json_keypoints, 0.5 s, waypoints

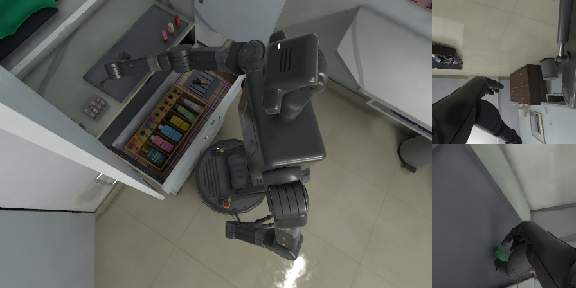R 521 -537 747, -44 -24 -87, 47 -88 0, 17, tips 15 25 124, 15 70 125, 6 43 74, -10 40 66, -21 39 60. L -105 310 617, -92 -21 34, 40 -45 80, 96, tips 15 12 123, 21 -106 124, 4 -106 125, -13 -107 122, -28 -104 102. Base. Camera 267 235 1815, -11 -28 -95, -99 14 7
{"right": {"points": [574.2, -508.9, 851.4, 512.9, -520.9, 747.3, 530.1, -553.5, 747.5], "thumb": [15.1, 24.7, 124.2], "index": [14.8, 69.7, 125.2], "middle": [6.4, 43.3, 74.0], "ring": [-10.0, 40.1, 66.1], "little": [-21.3, 39.3, 59.8]}, "left": {"points": [5.2, 335.4, 576.2, -81.7, 283.3, 662.8, -128.0, 336.0, 570.4], "thumb": [15.1, 12.0, 123.1], "index": [21.1, -105.7, 124.2], "middle": [4.0, -106.2, 125.3], "ring": [-12.5, -106.9, 121.6], "little": [-28.1, -104.4, 102.2]}, "base": [0.0, 0.0, 0.000]}

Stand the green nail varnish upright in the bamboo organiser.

{"right": {"points": [574.4, -508.4, 844.3, 513.5, -521.7, 740.3, 530.1, -552.4, 740.4], "thumb": [15.1, 26.7, 124.2], "index": [14.8, 67.7, 125.2], "middle": [6.3, 43.4, 73.4], "ring": [-10.0, 40.0, 65.9], "little": [-20.9, 39.3, 59.5]}, "left": {"points": [5.0, 335.3, 576.1, -81.9, 283.3, 662.8, -128.1, 336.0, 570.4]}, "base": [0.0, 0.1, 0.000]}
